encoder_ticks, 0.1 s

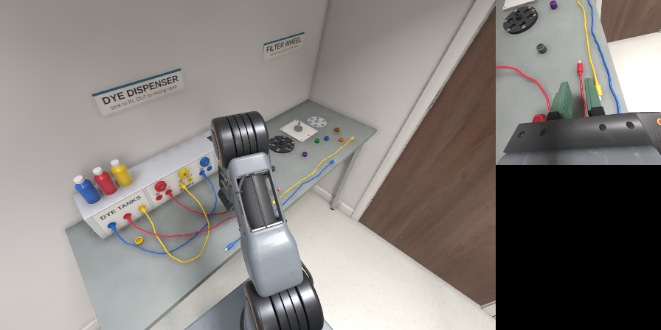R joints 18 43 123 76 -53 165, 410 -268 63, 7 -84 -54, -100 -8 -1, 24. Torso joints 515. Base. Camera 6 117 747, 57 -43 -70, -60 -80 0
2255,2537,3453,2910,1447,3926,24,515,0,0,2048

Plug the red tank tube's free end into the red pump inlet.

2271,2561,3428,2933,1435,3923,24,515,0,0,2048
